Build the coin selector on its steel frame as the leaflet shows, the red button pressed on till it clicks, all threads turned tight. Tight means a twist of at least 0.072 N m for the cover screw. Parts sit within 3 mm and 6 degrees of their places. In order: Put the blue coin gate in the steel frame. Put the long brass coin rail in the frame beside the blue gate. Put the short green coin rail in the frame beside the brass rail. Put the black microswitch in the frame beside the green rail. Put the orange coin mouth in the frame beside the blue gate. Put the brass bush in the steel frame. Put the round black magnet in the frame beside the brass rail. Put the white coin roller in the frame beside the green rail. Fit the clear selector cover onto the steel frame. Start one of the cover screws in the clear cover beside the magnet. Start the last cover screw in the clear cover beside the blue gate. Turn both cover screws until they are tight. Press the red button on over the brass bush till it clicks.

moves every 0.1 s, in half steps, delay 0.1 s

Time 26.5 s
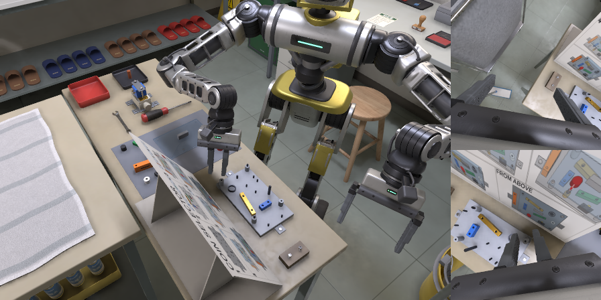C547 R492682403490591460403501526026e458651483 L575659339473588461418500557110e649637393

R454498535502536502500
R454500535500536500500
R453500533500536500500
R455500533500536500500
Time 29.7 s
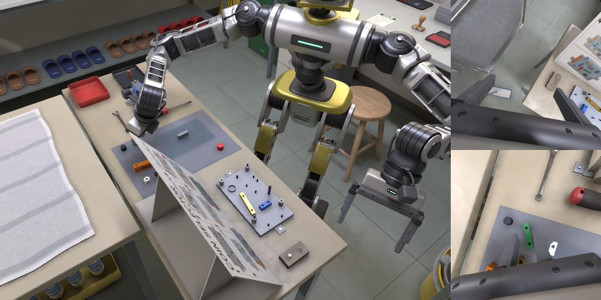C547 R429693446462591518543500590026e450647509 L575659339473588461418500557110e649636393

R500526502
R500524500
R500518500
R500510500
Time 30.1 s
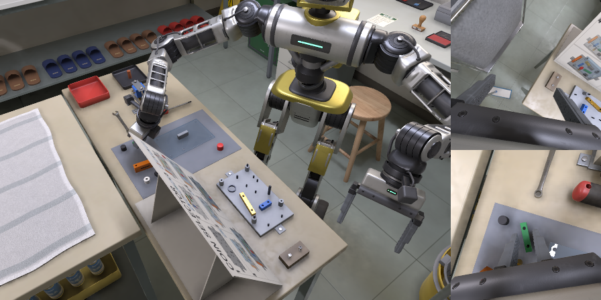C547 R429699447462591518543500590026e451649509 L575659339473588461418500557110e649636393

R500504500
hold
R502502500500502500474
hold
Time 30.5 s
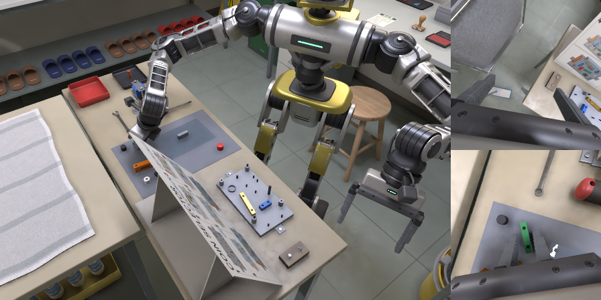C547 R429700447462591518544500590025e451649509 L575659339473588461418500557110e649636393

R500500500
hold
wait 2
R500482500
R500464500500498500500
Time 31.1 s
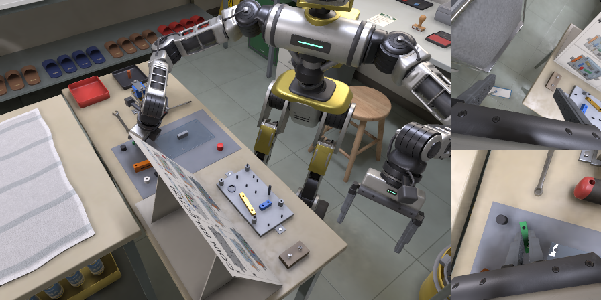C547 R430700447462591519544500590011e451649509 L575659339473588461418500557110e649636393

R506458497498488500500
R513462493500478500500
R522468490500470500500
R532476484500464500500
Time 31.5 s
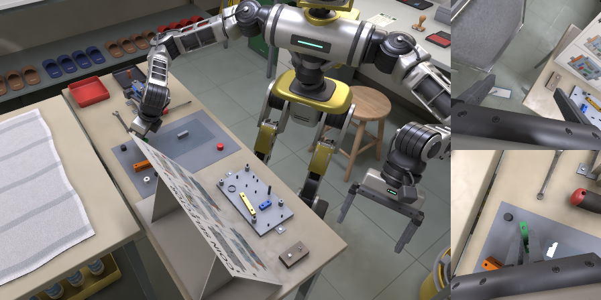C547 R431691446460591514534500594011e450647510 L575659339473588461418500557110e649636393

R537482483500462500500
R539484482500462500500
R541486480500462500500
R543490478500462500500
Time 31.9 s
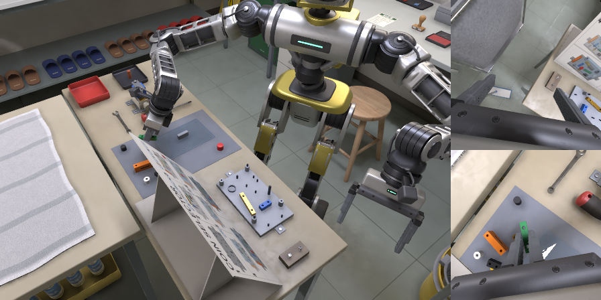C547 R441687441458591500502501600011e450645511 L575659339473588461418500557110e649636393

R543492478500462498500
R541492478500464498500
R541492480500464500500
R543494478500462500500
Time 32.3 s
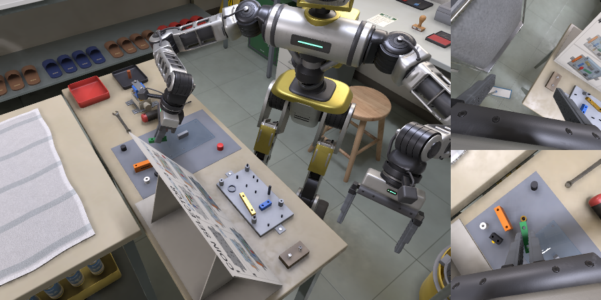C547 R450685437459591489475500597011e450645511 L575659339473588461418500557110e649636393

R544494475500462500500
R544494475500462500500
R543494478500462500500
R543496478500462498500
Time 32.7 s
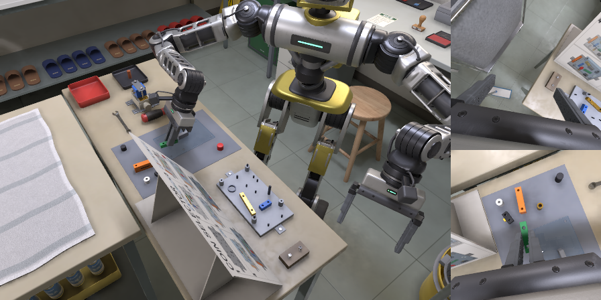C547 R458684432463591479451500587011e450645509 L575659339473588461418500557110e649636393

R542496476500462498500
R544496475500462500500
R544496475500464500500
R542498476500464500500
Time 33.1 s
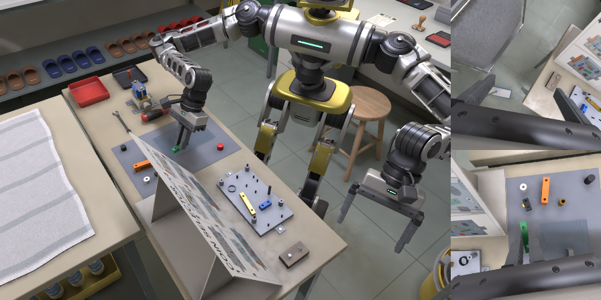C547 R467683427471591470429500570011e450646507 L575659339473588461418500557110e649636393

R542498476500462500500
R545498477500462500500e501496484
R544498475500462498500
R542498476500462498500
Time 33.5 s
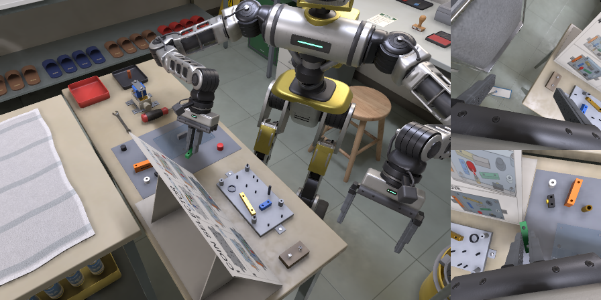C547 R478682421482591462410500544011e451646502 L575659339473588461418500557110e649636393

R542500476500462500500
R544500475500462500500
R545500477500464500500
R545500477500464500500
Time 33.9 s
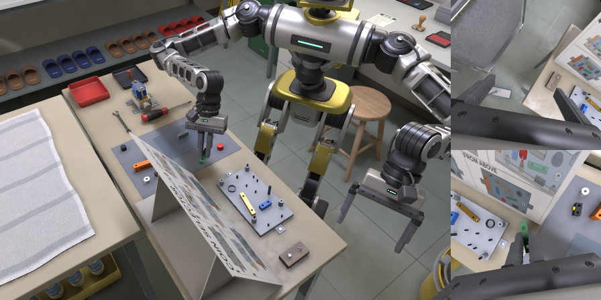C547 R486682417492591459402500520011e452647499 L575659339473588461418500557110e649636393

R542500476500462500500
R542500476500462498500
R543500478500462498500
R545502477498462500500
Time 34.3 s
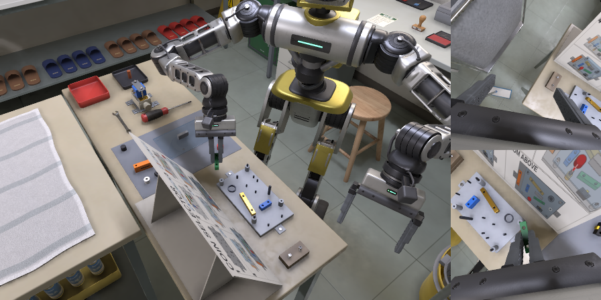C547 R497682411505591459401500489011e454648492 L575659339473588461418500557110e649636393

R544502475498464500500
R542502476500464500500
R541504478500462500500
R543504478500462500500
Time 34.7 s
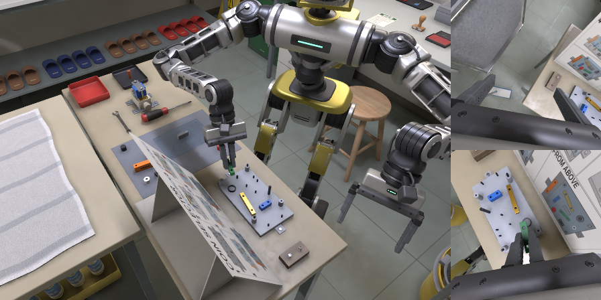C547 R505683406515591461406500465011e456648486 L575659339473588461418500557110e649636393

R543506478500462500500
R543506478500462500500
R541510480500462500500
R539512480500464500500
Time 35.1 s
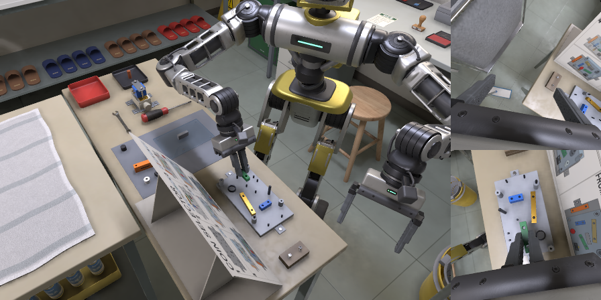C547 R515685401526591468422500437011e461649477 L575659339473588461418500557110e649636393

R530524484500472500500
R519536490500480500500
R507538497500488498500
R502530500
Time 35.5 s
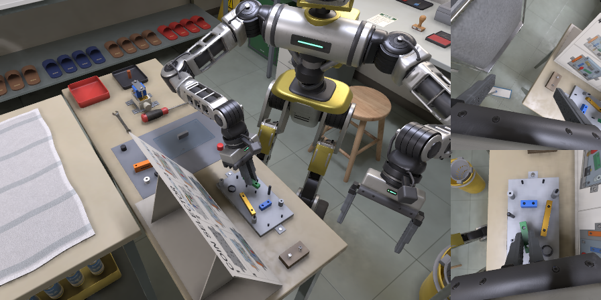C547 R520690399531591473433500425011e464651474 L575659339473588461418500557110e649636393

R500518500
hold
R500500500
hold
hold
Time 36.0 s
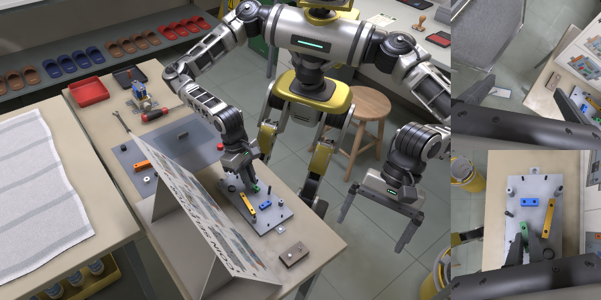C547 R520693399532591472434500425011e464653474 L575659339473588461418500557110e649636393

R498502502500500502500
R498504502
R500508500
R500510500
R500512500
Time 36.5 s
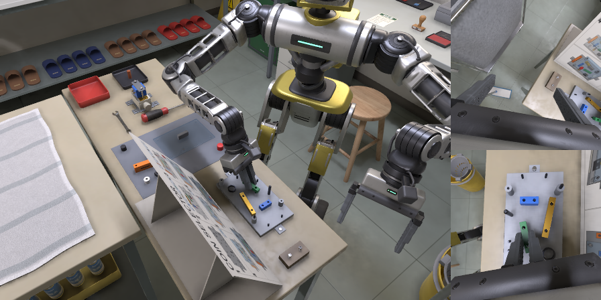C547 R520695399531591473434500425011e464653474 L575659339473588461418500557110e649636393

R500516500498502500500
R500514502
hold
R500502500
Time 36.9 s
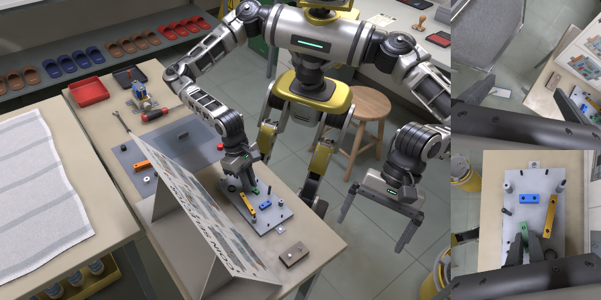C547 R520697399531591471433499425011e465654475 L575659339473588461418500557110e649636393

hold
hold
R500500500502500500510
hold
hold
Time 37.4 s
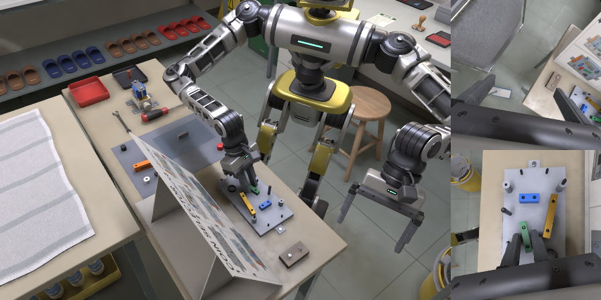C547 R520698399531591472433500425021e465654475 L575659339473588461418500557110e649636393

hold
R500482500
R500464500
R498450500
R493448503500498500522
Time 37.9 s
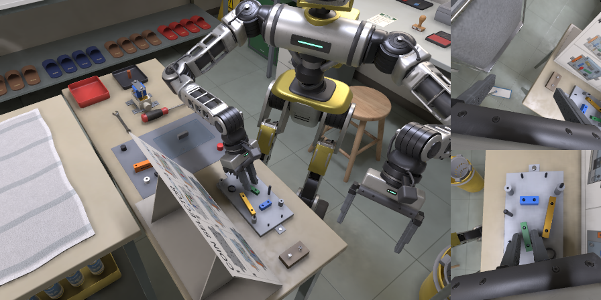C547 R520694399531591472433500425021e464653475 L575659339473588461418500557110e649636393

R465454521498498498500
R436464539495498495500
R418478552495498493500
R411488556497498494500
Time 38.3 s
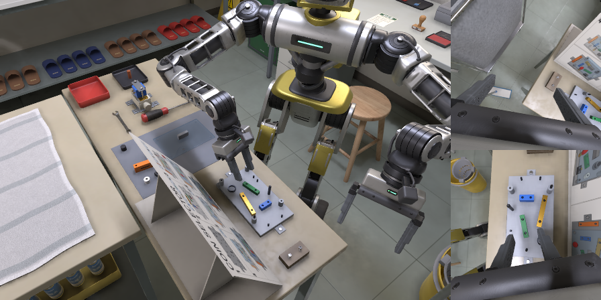C547 R510683405533590470434499425043e456648485 L575659339473588461418500557110e649636393

R409492554497498494500
R406496551495496493500
R405500547495496493500
R402500539495498495500
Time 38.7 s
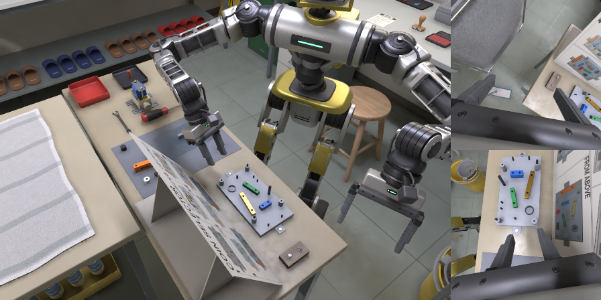C547 R490682416538587468436499423043e450645505 L575659339473588461418500557110e649636393

R398504532497498494500
R396508522497496494500
R395512506495496493500
R398516491495498493500
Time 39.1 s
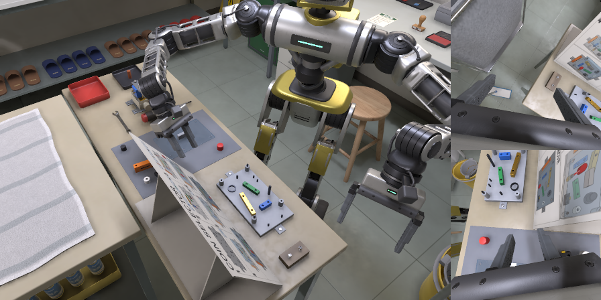C547 R468683422542584466438500422043e449643513 L575659339473588461418500557110e649636393

R412526474497498494500
R430532464497498496500
R463536475498498498500
R488530488
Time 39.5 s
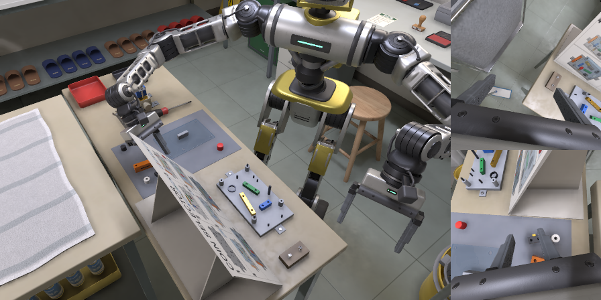C547 R451689417547581464439501421043e450646504 L575659339473588461418500557110e649636393

R498518498
R500506500
R500502500
hold
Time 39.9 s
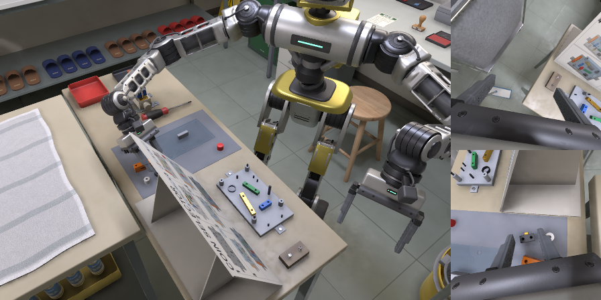C547 R450692416547581464439500421043e451647503 L575659339473588461418500557110e649636393

R500502500
R502510500
R502522500
R502528502500498500500
R502528502
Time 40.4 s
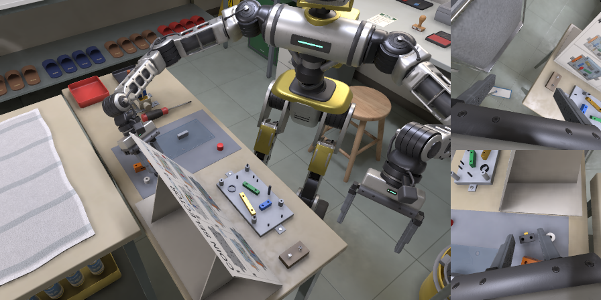C547 R450694416547581464439500421043e451648503 L575659339473588461418500557110e649636393

R500522500
R500516498
R500510500
R500506500
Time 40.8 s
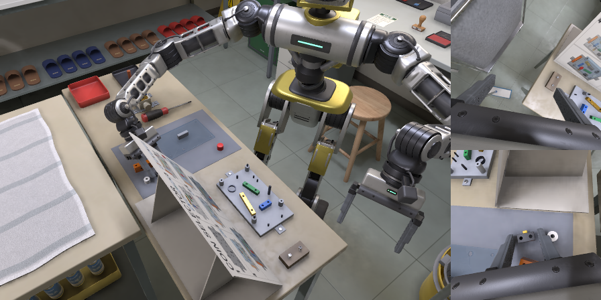C547 R450699416547581464440500420043e452649503 L575659339473588461418500557110e649636393

hold
hold
R500500500500500500460
R500500500500500500460
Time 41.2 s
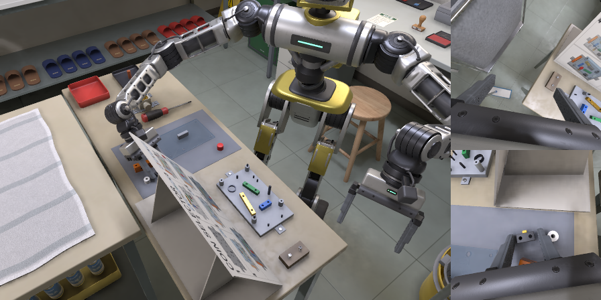C547 R450700416547581464440500420043e452650502 L575659339473588461418500557110e649636393

R500500500500500500460
hold
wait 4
R500482500
R502464500500502500500
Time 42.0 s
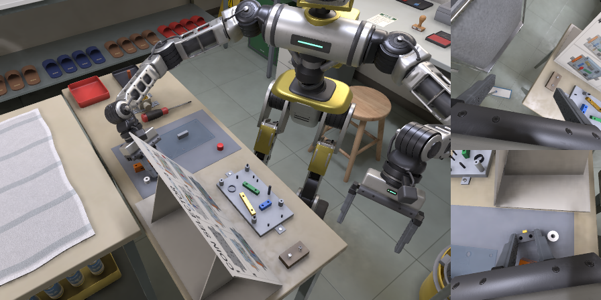C547 R451700416547581465440500420031e452649503 L575659339473588461418500557110e649636393

R507456503500512502500
R517458505500522500500
R530464508500530500500
R543470510500534500500
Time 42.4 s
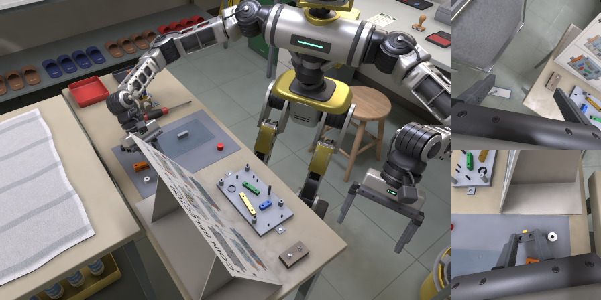C547 R452691417543581461433500426031e450647507 L575659339473588461418500557110e649636393

R551478511500536500500
R552482508500538498500
R554486506500538498500
R556488504500538498500e498482521
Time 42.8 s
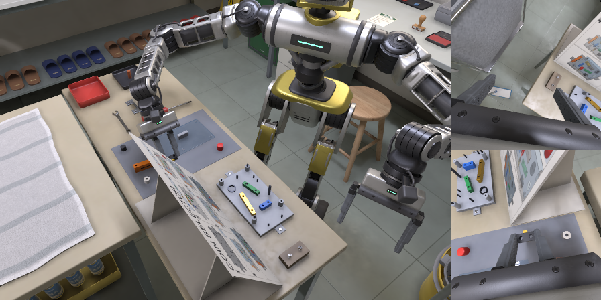C547 R462686419531581450416499446031e449643518 L575659339473588461418500557110e649636393

R555490502500538498500
R555490500502538500500
R555492498502538500500
R554492494500538500500
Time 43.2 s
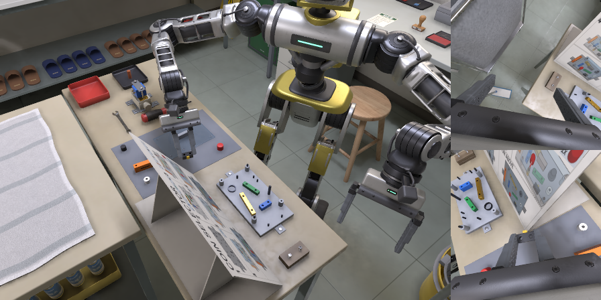C547 R474684420516581444404500472031e449641521 L575659339473588461418500557110e649636393

R553494492500538498500
R553496492500540500500
R553498490500540500500
R553498488500540500500
